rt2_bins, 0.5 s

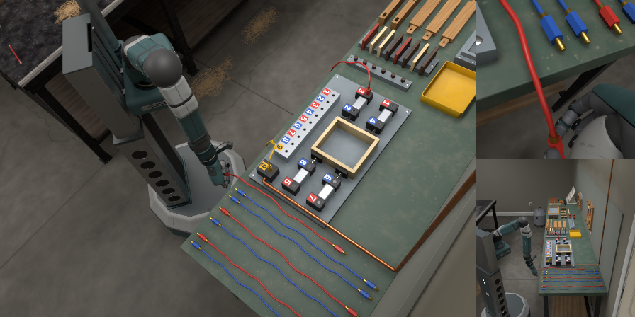R 223 -311 770, 36 34 -87, -32 -83 -45, 2, tips 17 33 106, 20 57 109, 7 44 67. Base. Camera 326 -1014 2100, -3 50 -87, 96 -22 -16

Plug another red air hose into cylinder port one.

0 141 110 207 120 128 141 255 129 130 127 128 127 128 128 128 126 128 128 128
